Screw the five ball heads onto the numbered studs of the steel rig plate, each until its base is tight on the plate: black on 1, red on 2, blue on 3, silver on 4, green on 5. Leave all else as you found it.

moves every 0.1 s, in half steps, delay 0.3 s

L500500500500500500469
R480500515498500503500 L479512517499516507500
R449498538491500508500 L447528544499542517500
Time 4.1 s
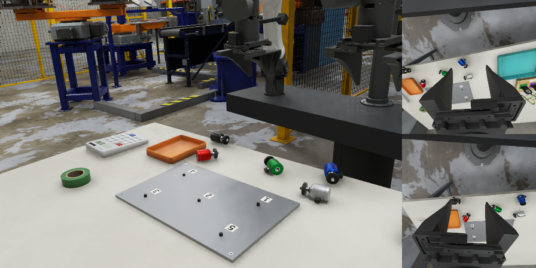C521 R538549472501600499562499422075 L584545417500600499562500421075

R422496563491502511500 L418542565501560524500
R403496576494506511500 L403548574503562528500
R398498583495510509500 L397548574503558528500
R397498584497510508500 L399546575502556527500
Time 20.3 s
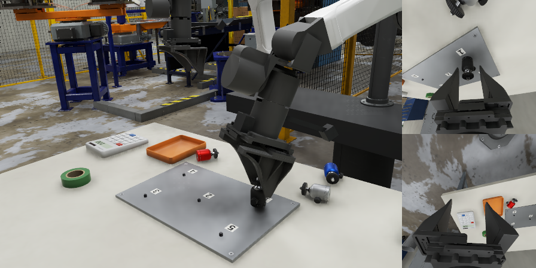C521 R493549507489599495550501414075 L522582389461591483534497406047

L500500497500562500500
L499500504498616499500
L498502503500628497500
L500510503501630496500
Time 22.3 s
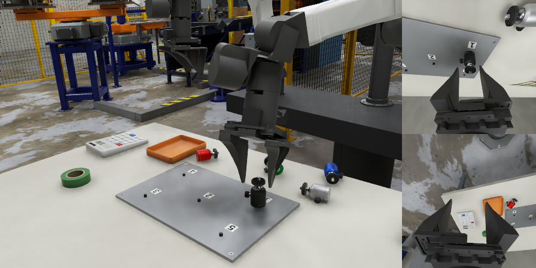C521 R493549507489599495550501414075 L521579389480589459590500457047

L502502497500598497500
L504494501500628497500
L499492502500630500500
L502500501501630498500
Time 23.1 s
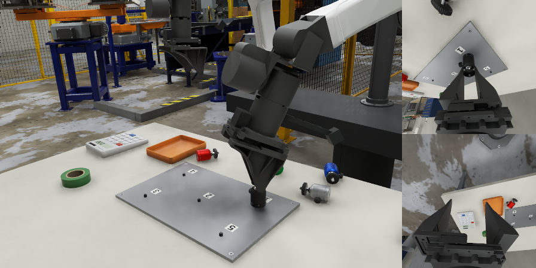C521 R493549507489599495550501414075 L521581389457590494505496400024

L498488499502436504500
L502488497502384504500
L503488500501370506500
L499492507499372504500
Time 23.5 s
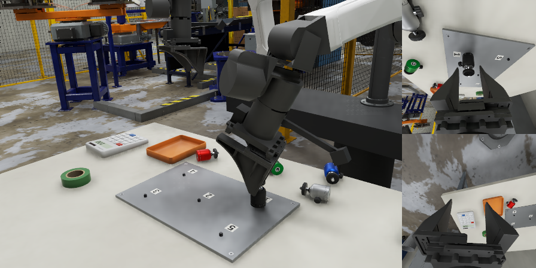C521 R493549507489599495550501414075 L521581390460590515459496409047

L498496509499372504500
L497496508499372504500
L493500502496388505461
L494500498498472503500
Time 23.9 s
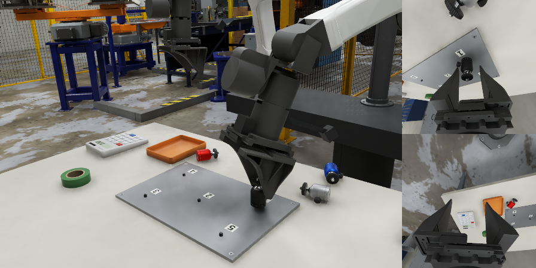C521 R493549507489599495550501414075 L523582389464591479544497410047

L500498497500564500500
L498498503501616498500
L499500502500628497500
L502508501501630496500
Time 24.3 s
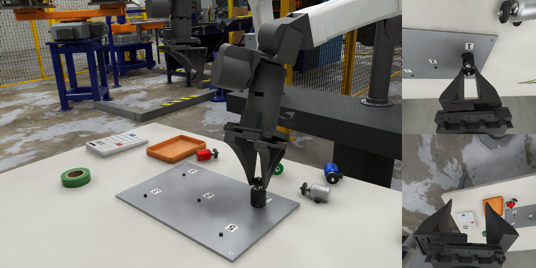C521 R493549507489599495550501414075 L522579389476589461584498445024

L503516502502630494500
L503518502502630494500
L504514501504612495523
L502504501503530500500
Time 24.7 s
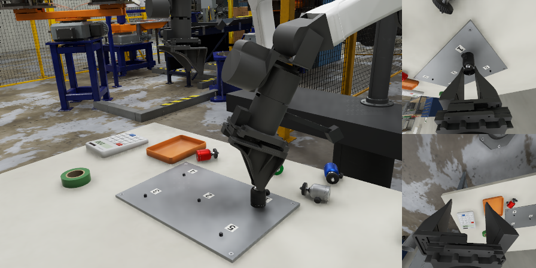C521 R493549507489599495550501414075 L521580389457590490517497401024

L499494502500438503500
L504492498500384503500
L503488500501372506500
L498490503499370507500
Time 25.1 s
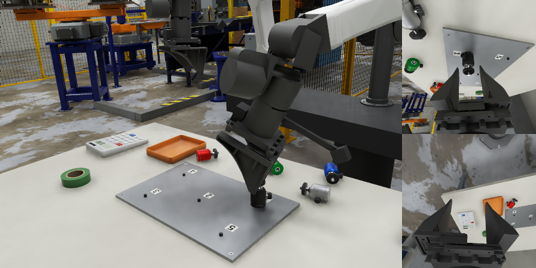C521 R493549507489599495550501414075 L520580390460590515459497409047

L496496505498372506500
L496496505498372503500
L493496502496388505461
L494496498499472504500
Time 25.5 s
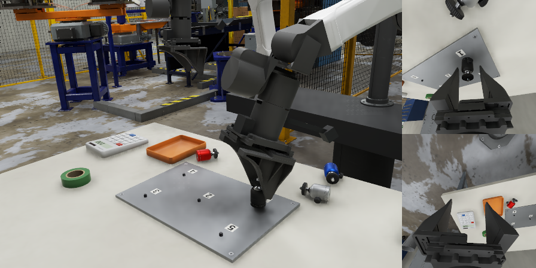C521 R493549507489599495550501414075 L523582389463591479544497410047

L502496497500562500500
L499498504501616498500
L499500502500630497500
L502508501501630496500
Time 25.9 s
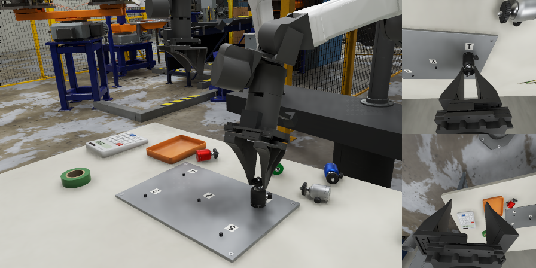C521 R493549507489599495550501414075 L522579389474589463580498439024

L503518502502628494500
L503518502502630494500
L503516502504614495523
L502506501501532498500
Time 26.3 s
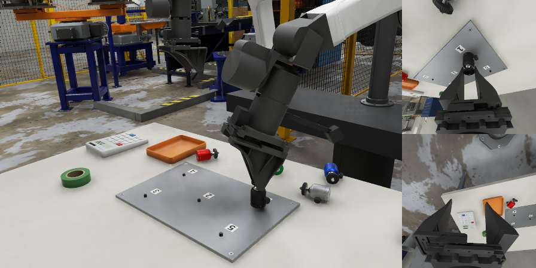C521 R493549507489599495550501414075 L521580389457590494506496400024

L502496501500438503500
L505492497500384503500
L502488501501372506500
L495488503499372507500
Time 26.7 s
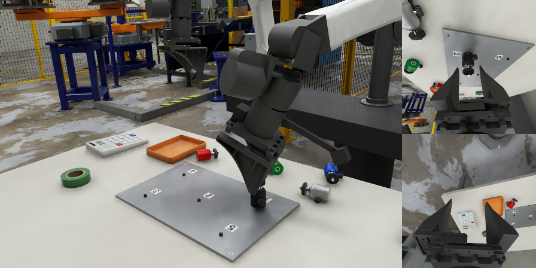C521 R493549507489599495550501414075 L520581390460590514459496409047

L497494508498372506500
L496494505496372505500
L493498502496380505500
L497506500499422502500
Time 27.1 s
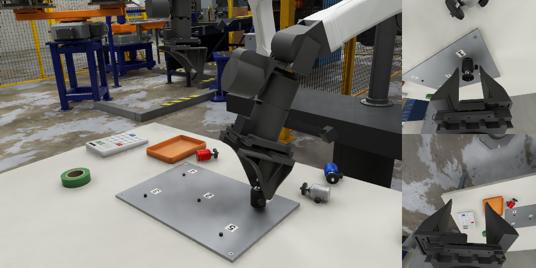C521 R493549507489599495550501414075 L523583389463591479544497410047

L506514502500466497500
L508516503
hold
L502512501500508497461
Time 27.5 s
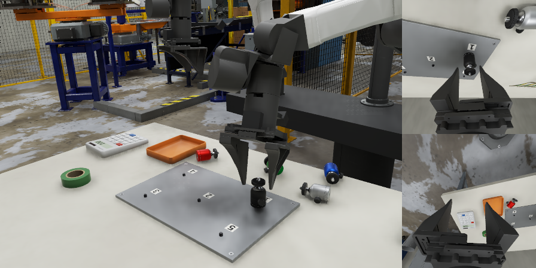C521 R493549507489599495550501414075 L521580390480589459589499455047

L498502499501550498500
L498494499500596500500
L497490500500624500500
L497492500500630500500
